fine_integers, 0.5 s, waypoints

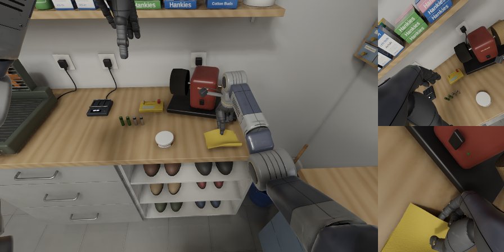R 641 -159 30, -46 1 -89, 89 -2 -46, 17, tips 15 24 124, 15 70 126, 6 43 74, -10 41 64, -21 39 58. L 524 110 434, 0 0 -100, -100 0 0, 96, tips 15 12 123, 21 -106 124, 4 -106 125, -13 -107 122, -28 -104 102. Camera 117 -3 571, 72 -3 -70, -4 -100 0
64126,-15936,3047,-19713,-19274,4749,1744,1458,2378,12414,1539,6954,12555,624,4290,7393,-984,4069,6402,-2131,3924,5796,52448,10985,43379,22205,-22201,-42,9600,1501,1197,12309,2111,-10564,12424,399,-10618,12530,-1256,-10691,12154,-2815,-10435,10223

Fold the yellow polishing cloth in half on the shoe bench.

63696,-15914,4984,-21159,-20669,2590,1772,1481,2306,12384,1510,6943,12516,621,4308,7468,-986,4081,6529,-2158,3940,5941,52425,10985,43391,22208,-22212,-36,9600,1501,1197,12309,2111,-10564,12424,399,-10618,12530,-1256,-10691,12154,-2816,-10435,10223
